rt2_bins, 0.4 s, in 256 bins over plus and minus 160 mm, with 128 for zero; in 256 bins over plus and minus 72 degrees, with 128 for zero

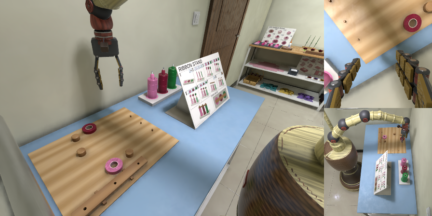R 806 23 971, 0 0 -100, 60 80 -1, 70. Base. Camera 288 416 1262, 44 -70 -55, -83 -56 5

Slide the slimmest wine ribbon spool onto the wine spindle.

0 137 197 102 127 128 120 119 128 128 128
